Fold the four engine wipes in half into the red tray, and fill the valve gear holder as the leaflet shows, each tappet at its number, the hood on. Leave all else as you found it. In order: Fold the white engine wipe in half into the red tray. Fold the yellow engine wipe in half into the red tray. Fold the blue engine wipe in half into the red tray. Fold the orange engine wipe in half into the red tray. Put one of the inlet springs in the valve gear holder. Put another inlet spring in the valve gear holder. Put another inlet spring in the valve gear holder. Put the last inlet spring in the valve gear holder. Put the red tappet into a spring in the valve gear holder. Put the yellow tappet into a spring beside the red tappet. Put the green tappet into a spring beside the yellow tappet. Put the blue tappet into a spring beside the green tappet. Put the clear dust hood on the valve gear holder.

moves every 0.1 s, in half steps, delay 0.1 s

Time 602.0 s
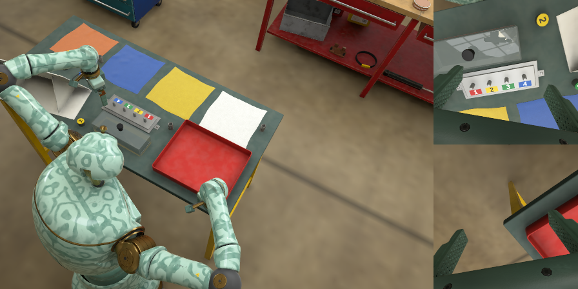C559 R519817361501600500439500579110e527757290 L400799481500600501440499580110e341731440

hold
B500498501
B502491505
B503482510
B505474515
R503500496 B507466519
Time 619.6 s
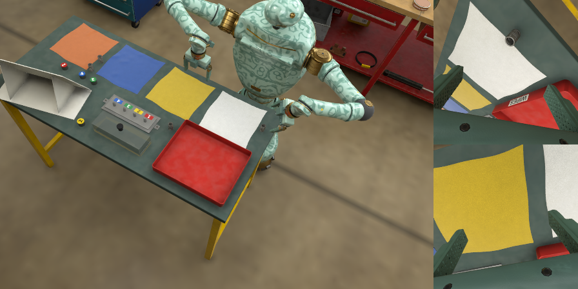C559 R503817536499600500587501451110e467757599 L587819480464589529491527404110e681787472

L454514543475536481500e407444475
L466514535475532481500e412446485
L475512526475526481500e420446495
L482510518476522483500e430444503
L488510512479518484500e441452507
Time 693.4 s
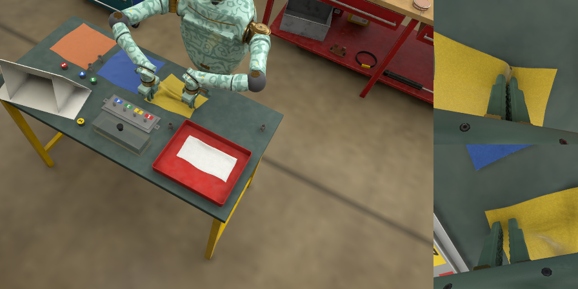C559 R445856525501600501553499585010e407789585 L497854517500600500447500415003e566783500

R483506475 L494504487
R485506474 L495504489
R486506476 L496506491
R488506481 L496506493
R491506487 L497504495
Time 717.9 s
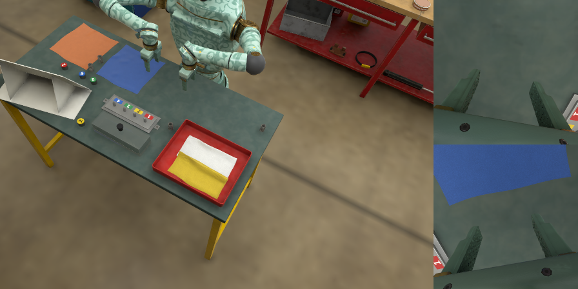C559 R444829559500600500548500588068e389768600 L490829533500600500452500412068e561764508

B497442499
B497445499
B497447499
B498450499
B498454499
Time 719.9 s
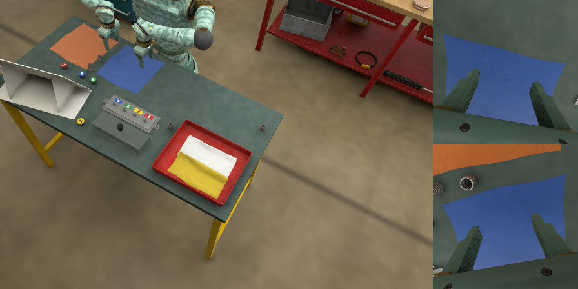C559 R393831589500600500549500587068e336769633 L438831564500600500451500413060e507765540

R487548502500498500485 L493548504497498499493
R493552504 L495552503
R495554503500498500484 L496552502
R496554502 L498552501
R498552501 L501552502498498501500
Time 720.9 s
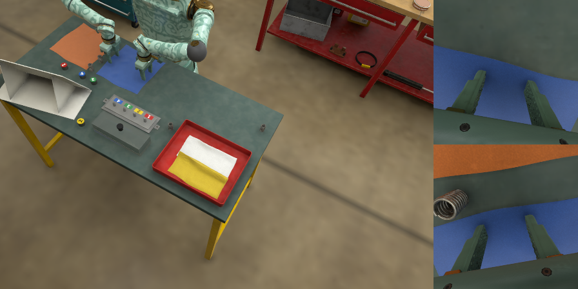C559 R390855589500600500547500588052e333787632 L436855564500600499453499412053e501780537

R501508502 L501508502
R500506500 L500506500
R500506500 L500504500500500500497
hold
hold
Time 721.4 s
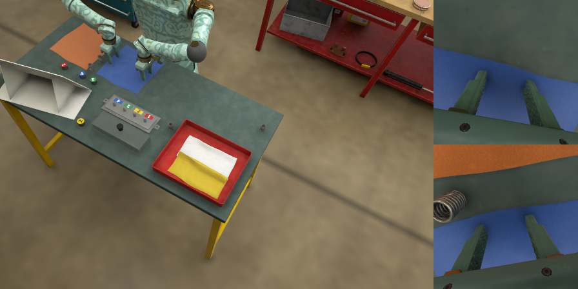C559 R390856589500600499547501588052e333788632 L436856564499600499453498412051e501781537

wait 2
R500506500500500500494 L500506500500502500495
hold
L501504502502500499500
hold
R500506500502500499493 L501506502500500500494
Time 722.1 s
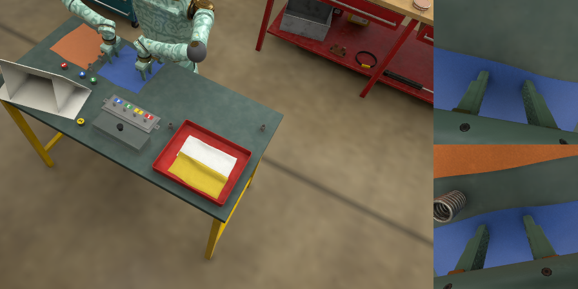C559 R390856589499600499547501588047e333788632 L436856564499600499452498412046e501781537

hold
R501506502499500498500
hold
R501506502500500500494 L501504502502500499494
hold
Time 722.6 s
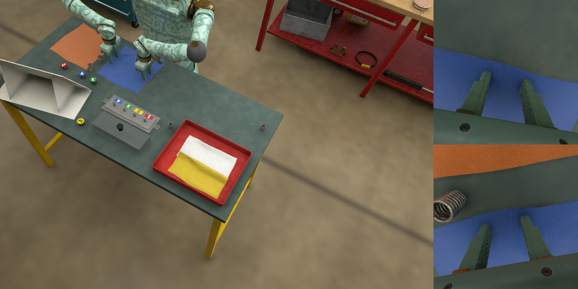C559 R390856589500600499547501588040e333788632 L436856564499600498452498412041e501781537

hold
hold
R500506500502500499494 L500506500500500500494
hold
hold
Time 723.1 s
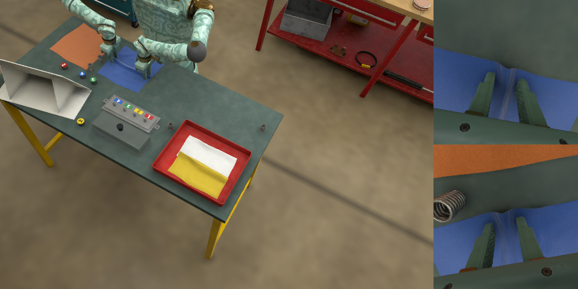C559 R390856589500600500547500588029e333788632 L436856564499600498453498412030e501781537

hold
R500506500500500500494 L501504502502500499493
hold
hold
hold
R501506502500500500493 L501506502500500500494
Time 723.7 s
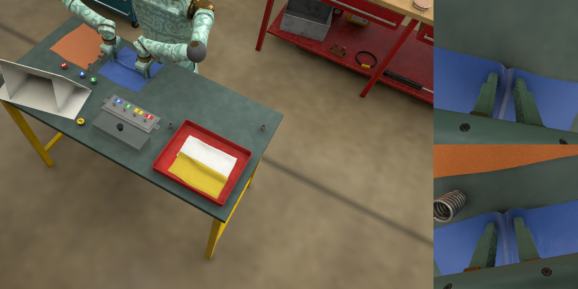C559 R390856589499600500547501588024e333788632 L436856564500600499453499412023e501781537

hold
hold
hold
R501506502501500497494 L501504502502500499494
hold
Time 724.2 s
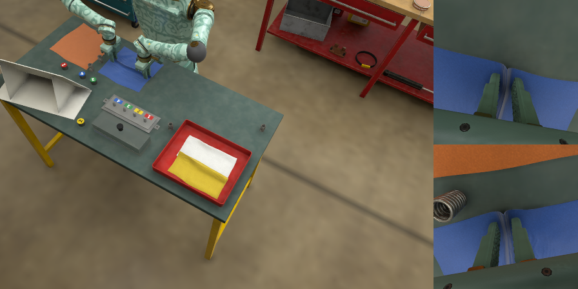C559 R390856589499600499547501588012e333788632 L436856564500600498453498412012e500781537

hold
hold
R498506501500500500496 L500506500500500500496
hold
hold
hold
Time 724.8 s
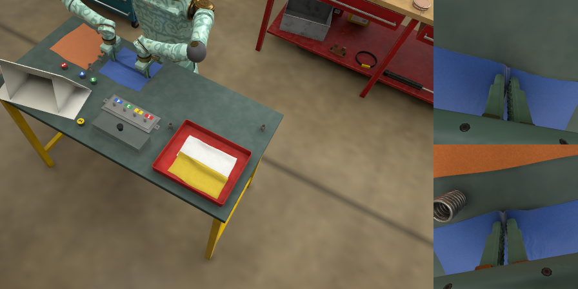C559 R390856589500600499547501588006e333788632 L436856564500600498453498412007e500781537

R501506502502500499495 L502504499502500499495
hold
hold
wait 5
R498498501 L500498500
R498490501 L500488500
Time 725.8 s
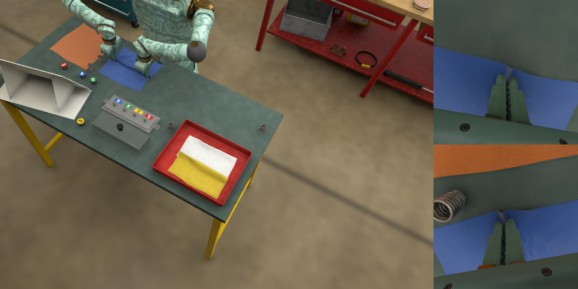C559 R390856589500600500547500588002e333788632 L436856564500600499453499412002e501781537

R500476500 L501474502
R501464502 L501464502
R501458502 L500458500
R500454500 L500454500
R500454500 L500454500
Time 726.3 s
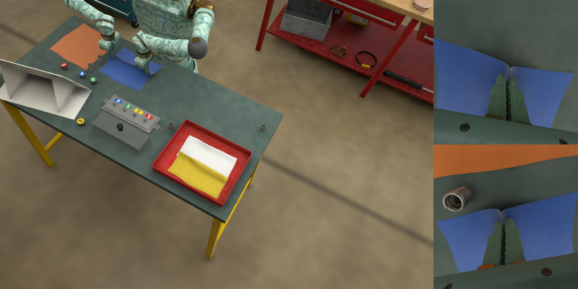C559 R390848589500600500547500588002e333783633 L436848564500600499453499412002e501776537

R501454502 L499454503501500502500
R501456502 L499456503
R500456500 L500454500
R500454500 L500454500
R502454499 L500456500
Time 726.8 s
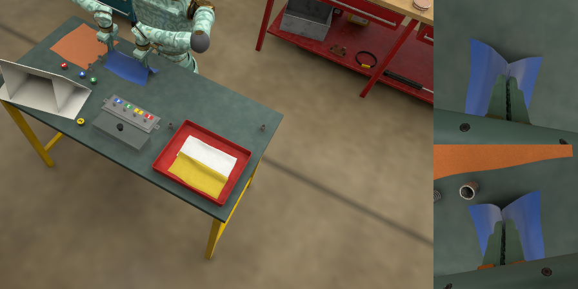C559 R390836589500600500547500588002e334774635 L436835564499600499453499412002e503768539

R499456498 L500456500
R498456496 L499454498
R498454496 L497454495
R497456495 L497456495502500499500
R496456491 L496456493
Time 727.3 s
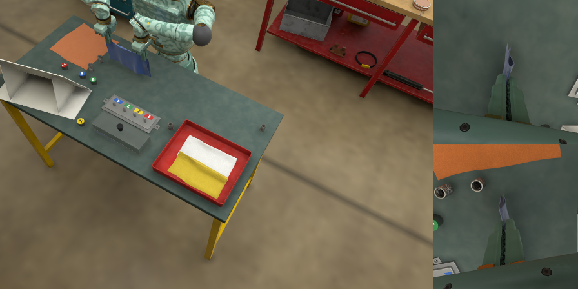C559 R390823589500600500547500588002e335766636 L436823563500600499453499412002e505760541

R494456492 L496456491
R494460492 L496460493
R494464492500498500500 L496464493
R496472493 L496472493
R497480495 L498482496502498499500
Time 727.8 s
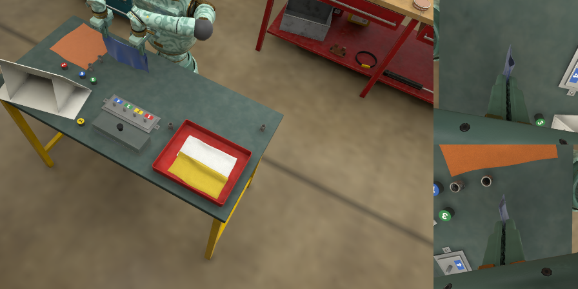C559 R388812586500600500547500589002e337760638 L435812561500600499453500412002e506755544

L499490498
L502496499500500500500
hold
hold
hold
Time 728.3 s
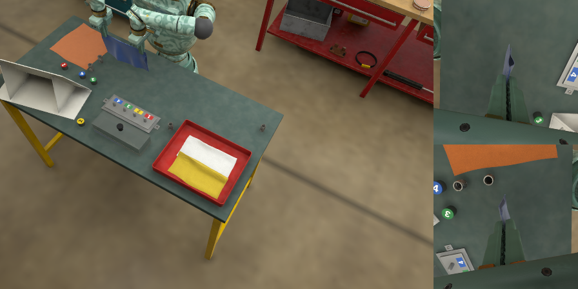C559 R388811586500600500546500589002e337759638 L435810561500600500453500412002e506753544

hold
hold
hold
B500502500
B500507500
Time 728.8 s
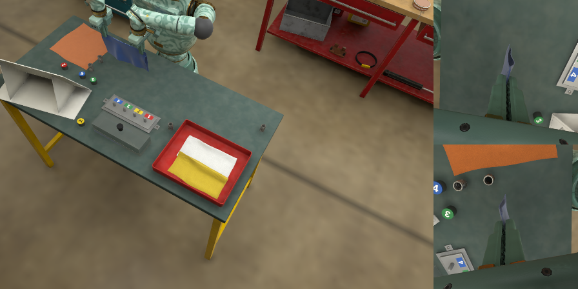C559 R388811586500600500546500589002e337759638 L435810561500600500453500412002e506753544

B500514500
B500520501
B501525501
B501530501
R500498500 B500536501
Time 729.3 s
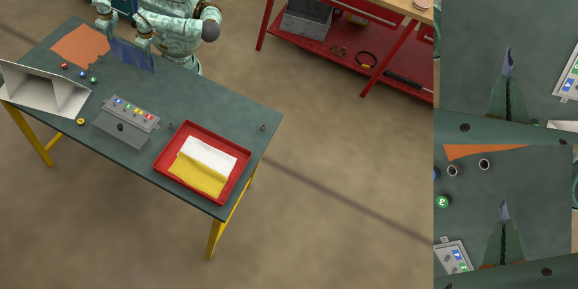C559 R397811581500600500546500589002e345759633 L444810556500600500453500412002e513753540

B500541501
B501546501
B501550501
B501553501
B501557501
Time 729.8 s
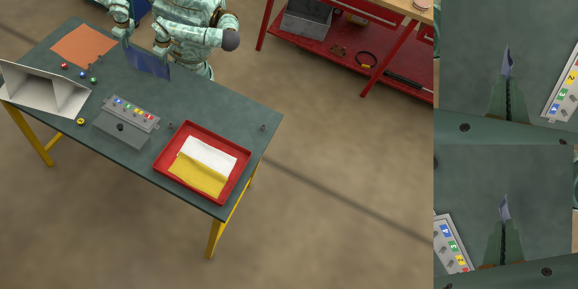C559 R418811568500600500546500589002e365759621 L466810543500600500454500411002e534753529

B501559502
B500562502
B500564502
B501565502
B501566502
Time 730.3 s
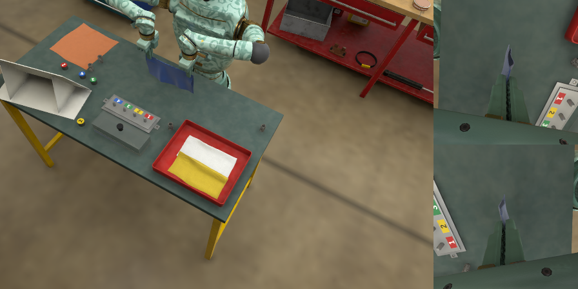C559 R449811552500600500545500589002e394759605 L496810527500600500454500411002e564753513

B501565501
B501565501
B501565502
B501563502
B501560502
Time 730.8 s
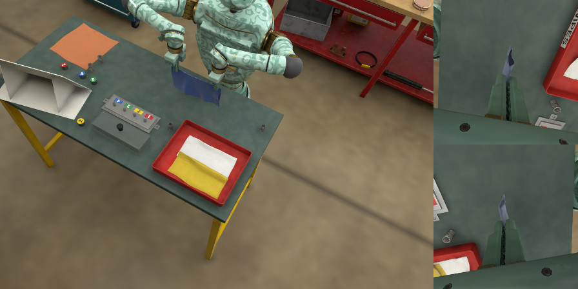C559 R481811534500600500545500589002e426759587 L529810510500600500455500411002e596753496

B501557501
B501554501
B500551501
B500547501
B501542501
